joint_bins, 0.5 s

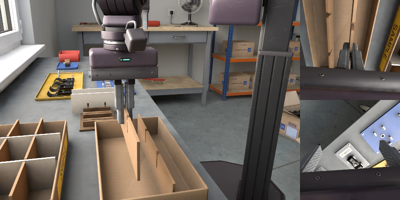R joints 144 -6 -137 102 -28 43 -161, 442 27 232, 0 0 -100, 0 100 0, 110. L joints 9 122 -76 82 -27 38 26, 143 731 118, -1 0 -100, 81 58 -1, 3. Torso joints 685. Base. Camera -74 1130 298, 37 -88 -31, -92 -39 1

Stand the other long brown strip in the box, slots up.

128 128 128 128 128 128 128 255 128 123 127 125 129 125 128 1 128 128 128 128
